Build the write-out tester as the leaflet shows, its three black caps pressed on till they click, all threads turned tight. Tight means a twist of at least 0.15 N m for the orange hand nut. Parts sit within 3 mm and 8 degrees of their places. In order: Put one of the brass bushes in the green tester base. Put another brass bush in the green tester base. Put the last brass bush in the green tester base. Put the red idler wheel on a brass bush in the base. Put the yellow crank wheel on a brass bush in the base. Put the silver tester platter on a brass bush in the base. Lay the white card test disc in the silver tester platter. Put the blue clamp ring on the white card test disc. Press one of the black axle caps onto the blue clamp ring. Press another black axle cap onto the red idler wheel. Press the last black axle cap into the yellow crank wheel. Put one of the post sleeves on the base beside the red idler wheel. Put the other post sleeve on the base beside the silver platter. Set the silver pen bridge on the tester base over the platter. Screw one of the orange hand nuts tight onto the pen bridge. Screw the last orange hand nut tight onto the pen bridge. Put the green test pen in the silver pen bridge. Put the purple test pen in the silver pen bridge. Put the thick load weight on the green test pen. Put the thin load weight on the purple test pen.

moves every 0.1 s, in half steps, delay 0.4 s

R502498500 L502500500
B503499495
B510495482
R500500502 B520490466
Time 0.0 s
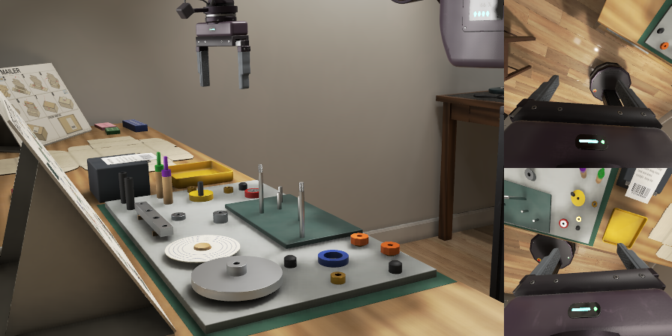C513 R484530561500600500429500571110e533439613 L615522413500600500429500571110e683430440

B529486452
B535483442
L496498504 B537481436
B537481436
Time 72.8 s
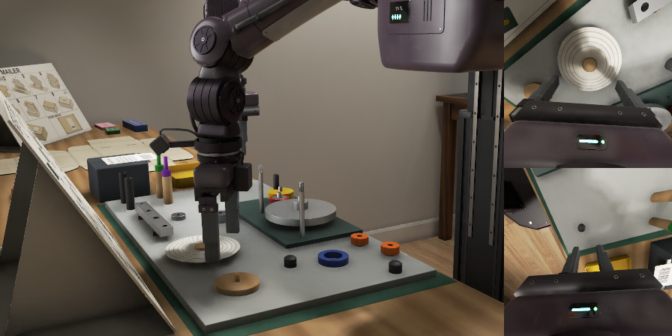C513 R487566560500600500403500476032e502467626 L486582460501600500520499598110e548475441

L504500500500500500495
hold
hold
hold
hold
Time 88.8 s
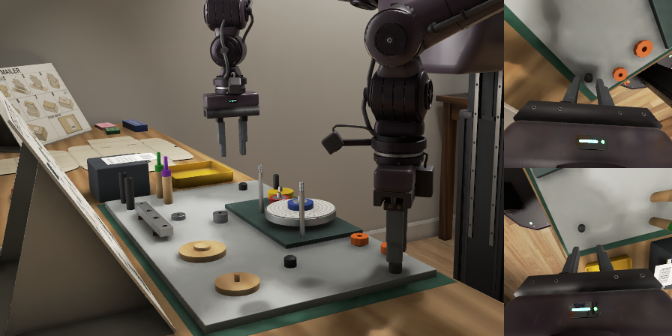C513 R487566560500600500403500476032e502468626 L546578439500600500535500594032e604474408

L500500504
hold
L502498502
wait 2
L502510500
L502520500
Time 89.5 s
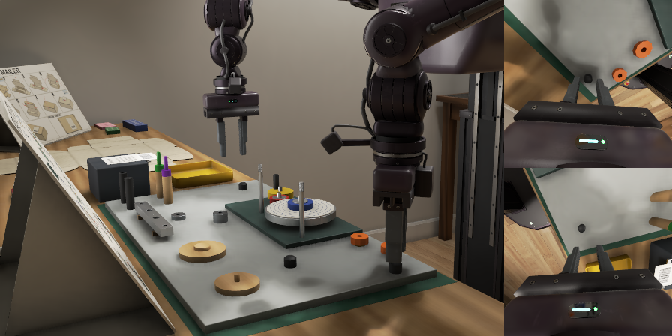C513 R487566560500600500403500476032e502468626 L546578439500600500535500594032e603474408

L502522500
L502516500
L502508500
hold
hold
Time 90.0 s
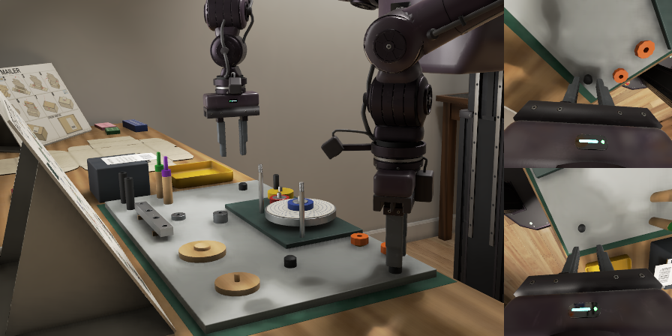C513 R487566560500600500403500476032e502468626 L546580439500600500535500594032e603475408

L502498502500500500468
hold
hold
L500500500
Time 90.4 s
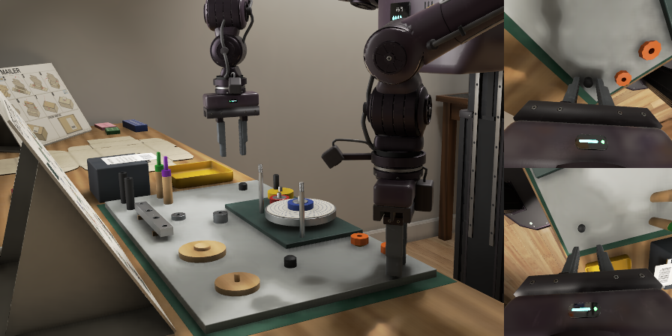C513 R487566560500600500403500476032e502468626 L546583439500600500535500594032e602476408

hold
hold
hold
hold
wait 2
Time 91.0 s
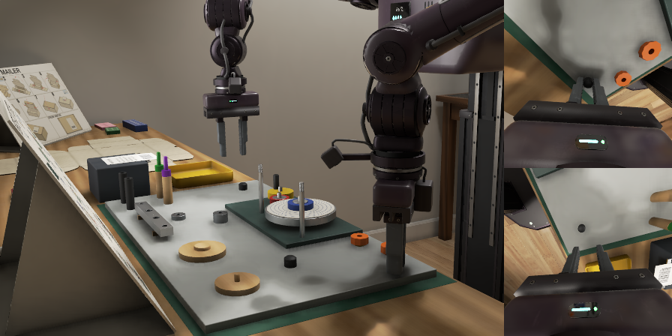C513 R487566560500600500403500476032e502468626 L546583439500600500535499594017e602476408

L497480510
L488464525
L472462554
L456466579
L451468591
L451470593
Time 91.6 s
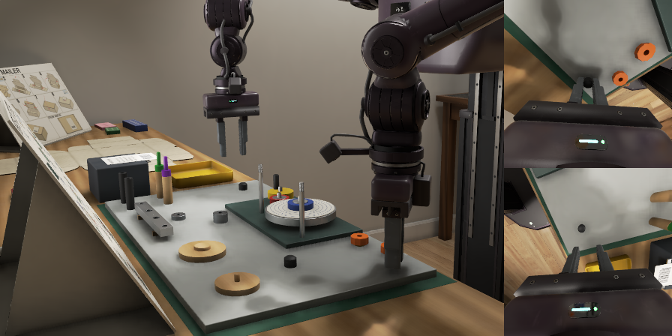C513 R487566560500600500403500476032e502468626 L545580441500600500535500594017e602476408

L451470593
L451470593e408488548
L451470593e412482554
L451470591e415470566
